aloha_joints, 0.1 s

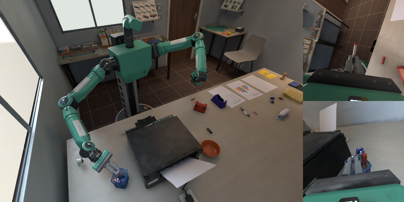R joints 46 67 -55 72 -41 25 117, 745 -547 132, 85 39 -36, 38 -92 -9, 9. L joints 116 40 -133 96 -63 112 -56, 483 366 213, -64 42 -65, 71 0 -70, 8. Torso joints 579. Base. Camera 1121 -571 927, -60 44 -67, 61 80 -2
[2.017, 0.707, -2.330, 1.683, -1.097, 1.951, -0.982, 0.08, 0.811, 1.173, -0.954, 1.254, -0.716, 0.440, 2.040, 0.08, 0.579, 0.000, 0.000, 0.000]

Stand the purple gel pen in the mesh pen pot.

[2.017, 0.706, -2.330, 1.683, -1.097, 1.951, -0.982, 0.07, 0.843, 1.148, -0.980, 1.206, -0.736, 0.471, 2.065, 0.07, 0.579, 0.000, 0.000, 0.000]
